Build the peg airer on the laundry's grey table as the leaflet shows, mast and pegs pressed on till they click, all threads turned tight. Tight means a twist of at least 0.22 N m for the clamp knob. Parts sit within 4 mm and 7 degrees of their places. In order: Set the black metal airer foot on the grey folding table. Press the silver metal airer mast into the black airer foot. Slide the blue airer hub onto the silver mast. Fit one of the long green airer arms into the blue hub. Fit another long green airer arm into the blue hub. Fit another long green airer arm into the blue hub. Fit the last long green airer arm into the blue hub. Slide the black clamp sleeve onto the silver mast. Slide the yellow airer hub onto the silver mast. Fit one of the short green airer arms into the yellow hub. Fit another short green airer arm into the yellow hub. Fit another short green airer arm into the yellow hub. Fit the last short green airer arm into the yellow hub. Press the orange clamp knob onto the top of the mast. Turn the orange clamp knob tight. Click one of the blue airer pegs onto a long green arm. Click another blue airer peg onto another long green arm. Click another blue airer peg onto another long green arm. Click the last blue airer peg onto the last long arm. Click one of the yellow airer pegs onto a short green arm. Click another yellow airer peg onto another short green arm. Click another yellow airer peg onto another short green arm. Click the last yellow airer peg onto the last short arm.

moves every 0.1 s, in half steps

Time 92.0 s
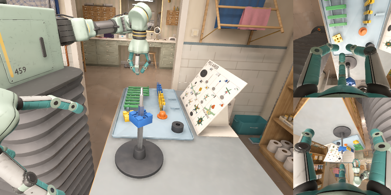C525 R461549303530581549447471580142t500418647i571541646m429541646e387514234 L493554440499600508591498542020t500520644i515491644m485492644e468506503

L483564643504424490500
L481568643504426490500
L482570641503426492500
L484576639503428492500
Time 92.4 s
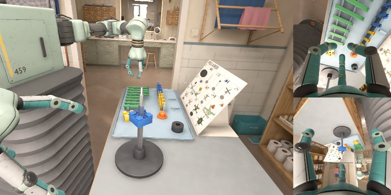C525 R461549303530582549447471580142t500418647i571541646m429541646e387514234 L491565465500600509563493578032t500524647i521488646m480488646e445512516

L485580635503430492500
L485588631504432490500
L485594623506436491500
L486596601503446492500
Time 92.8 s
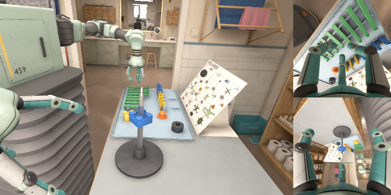C525 R461549303530582549447471580142t500418647i571541646m429541646e388514234 L489580489500599510524490596032t500524647i521488646m479488646e429513521

Re502500502 L489592577503460494500e481510503
L492576547503476496500
L496558524502488498500
L497532508
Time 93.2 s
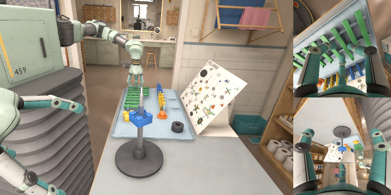C525 R461549303530582549447471580142t500418647i571541646m429541646e388514234 L488597502499599512501488599032t500524647i521488646m479488646e427514521

L498514502500498498500
hold
hold
hold
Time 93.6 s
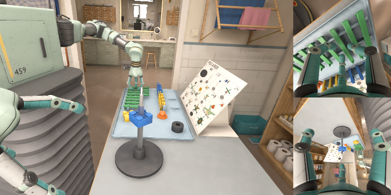C525 R461549303530582549447471580142t500418647i571541646m429541646e388514234 L488599503500599512500488599032t500524647i521488646m479488646e427514521

hold
hold
L498496498
L501496496
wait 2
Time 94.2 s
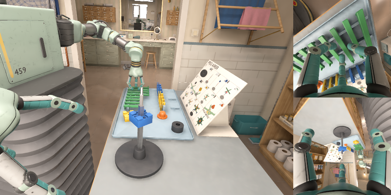C525 R461549303530582549447471580142t500418647i571541646m429541646e388514234 L488599502500599512500488599032t500524647i521488646m479488646e428514521

hold
L496512497
L495526495t500498500i498501500m502501500
L495538495t500495498i495503498m506503498
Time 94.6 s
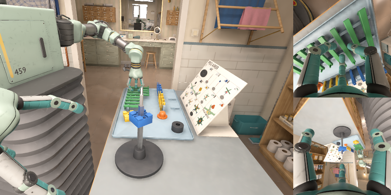C525 R461549303530582549447471580142t500418647i571541646m429541646e388514234 L488602502500599512500488599031t500524647i521488646m480488646e429515521

L494538497t500496500i498501500m503501500
L496528499t500495498i495503498m505503498
L496518499t500488495i486508493m514508493
L498508500t500487494i483510491m516510491
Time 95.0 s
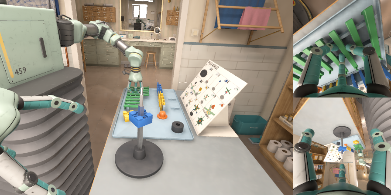C525 R461549303530582549447471580142t500418647i571541646m429541646e388514234 L487607502500599512500488599017t500519645i513491644m488491644e431515520

Lt500487494m514509492
Lt500486494i492509496m508509495
Lt500484492i495510496m506510495
Lt500483492m506511495
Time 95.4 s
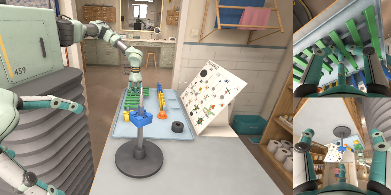C525 R461549303530582549447471580142t500418647i571541646m429541646e388514234 L487607502500599512500488599011t500518645i508492642m493492642e431515520

Lt500482491i494512494m507512494
Li493513493m508513493
Lt500480490i493514493m508514492
Lt500479489i492515492m508515492
Lt500478488m509515491
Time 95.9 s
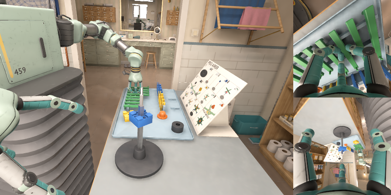C525 R461549303530582549447471580142t500418647i571541646m429541646e388514234 L487607502500599512500488599010t500518645i507492642m493493642e431515520

Lt500477487i491516491m509516491
L498496502t500476486m510516490
L498478502t500475485i490517490m510517489
L498450500
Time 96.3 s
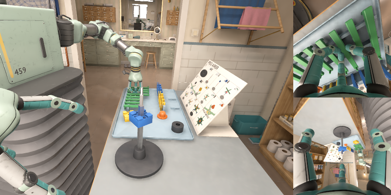C525 R461549303530582549447471580142t500418647i571541646m429541646e388514234 L487607502500599512500488599010t500518645i507493642m493493642e431515521

L500412488500502500500t500477487i482514484m519514484
L503382470500506500500
L506368442500510500500
L511370415500514500500
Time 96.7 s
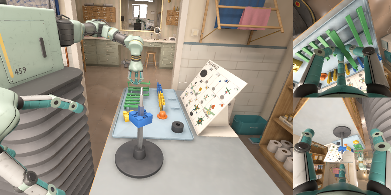C525 R461549303530582549447471580142t500418647i571541646m429541646e388514234 L488589497501599512503488599009t500518645i506492641m495492641e427513521

L515382391500520502500
L517392377500522502500
L519404367500524502500
Re502500498 L518412361500524500500e620488462
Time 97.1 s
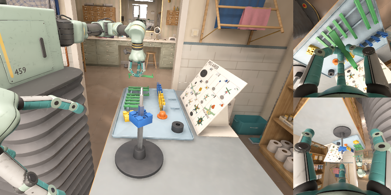C525 R461549303530582549447471580142t500418647i571541646m429541646e388514234 L491570477502599512515488598009t500518645i506492641m495492641e439513519

Re502500498 L518418359500526500500e633476448
L519422357500526500500e638464433
Re500498498 L519428355500526500500
L517432353500526500500
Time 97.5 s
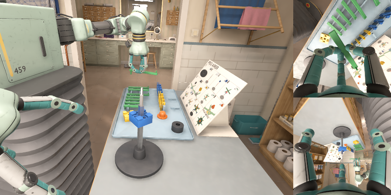C525 R461549303530582549447471580142t500418647i571541646m429541646e388514234 L495555449504599512532487594009t500518645i506492641m495492641e462508508

L520434349500528500500
L520440349500528500500
L519444347500528500500
L519446347498528498500
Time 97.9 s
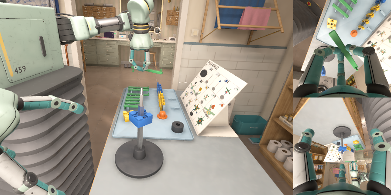C525 R461549303530582549447471580142t500418647i571541646m429541646e387514234 L499545422506599512547487587009t500518645i506492641m495492641e484500487

L519450345498528500500
L521452345498528500500
L521456345498528500500
L521462345498528498500
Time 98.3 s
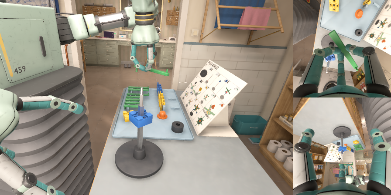C525 R461549303530582549447471580142t500418647i571541646m429541646e387514234 L503537395508599510561487578009t500518645i506492641m495492641e497493461

L521466345498528498500
L519472345498530498500
L519478347500528498500
L519488353498528498500
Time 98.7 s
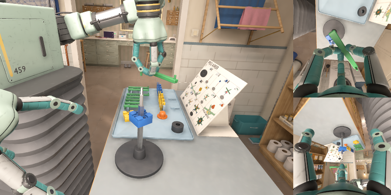C525 R461549303530582549447471580142t500418647i571541646m429541646e387514234 L506533367510599509574486566009t500518645i506492641m495492641e501486434

L517506377498524498500
L514524407498518498500
L507552446
L504574476498504500500
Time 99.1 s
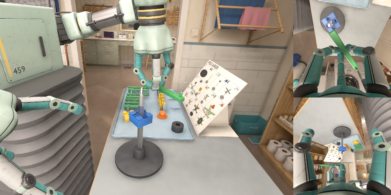C525 R461549303530581549447471580142t500418647i571541646m429541646e387514234 L508538351511599508580486559009t500518645i506492641m495492641e500487417

L501596496498502500500e516578491
L498606502e516588501
L497592504
L498566502
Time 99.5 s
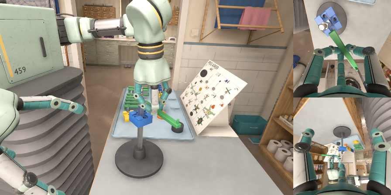C525 R461549303530582549447471580142t500418647i571541646m429541646e388514234 L509555351511599508580486558009t500518645i506492641m495492641e503501416

L498536502
hold
hold
L497498504
hold
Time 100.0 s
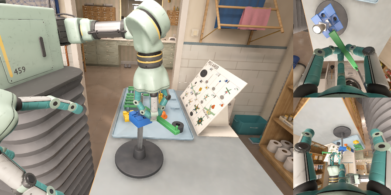C525 R461549303530581549447471580142t500418647i571541646m429541646e387514234 L508559350512599508580486558009t500518645i506492641m495492641e503504417

hold
hold
L497498506
hold
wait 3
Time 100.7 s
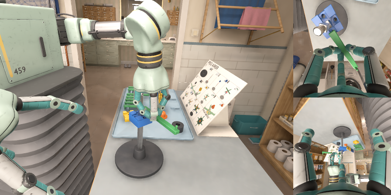C525 R461549303530582549447471580142t500418647i571541646m429541646e387514234 L508559351512599508580486558009t500518645i506492641m495492641e503504417

L497502504503500492500
L497508504506500487500
L495510503
L497512504
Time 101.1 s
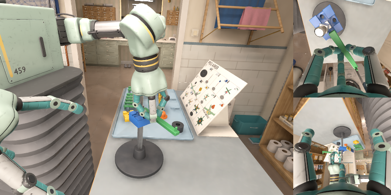C525 R461549303530581549447471580142t500418647i571541646m429541646e387514234 L508560351517598510579481558009t500518645i506492641m495492641e503504416

L497512504500500498500
L497514506
L497510504
hold
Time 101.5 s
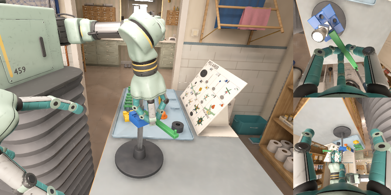C525 R461549303530582549447471580142t500418647i571541646m429541646e387514234 L508563351518598510579480558009t500518645i506492641m495492641e503505416

hold
L497498504
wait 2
L497506504
L497512504
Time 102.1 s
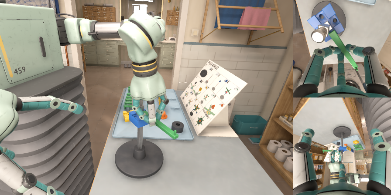C525 R461549303530581549447471580142t500418647i571541646m429541646e387514234 L508563351518598510579480558009t500518645i506492641m495492641e503506416

L497514504
L497512504i483514486m517514485
Lt500483492i489510492m511510492
Lt500495498i503502501m497502501
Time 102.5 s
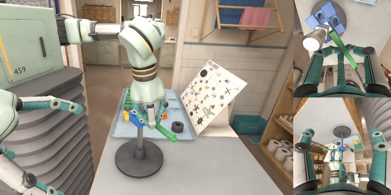C525 R461549303530581549447471580142t500418647i571541646m429541646e387514234 L508566351518598510579480558009t500518645i506492641m495492641e503508416

Lt500504501i513496505m487496505
Lt500505501i515495505m485495505
Lt500505501i516496505m484495505
L500498502t500505501i512496503m489497502
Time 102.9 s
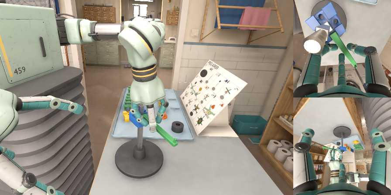C525 R461549303530581549447471580142t500418647i571541646m429541646e387514234 L508566351517598510579480558029t500523646i519488646m481488646e503508416

L502498498t500505501i507497501
L505498495t500503500m498499499
Li504498500
hold
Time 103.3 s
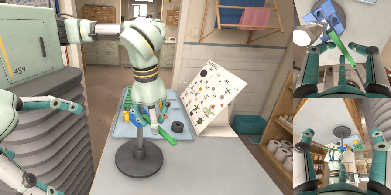C525 R461549303530582549447471580142t500418647i571541646m429541646e387514234 L509566350517598510579480558040t500527647i525486647m476487646e503508415

hold
hold
L498474502i500500499
L496446501t500497500i497502500m503501500
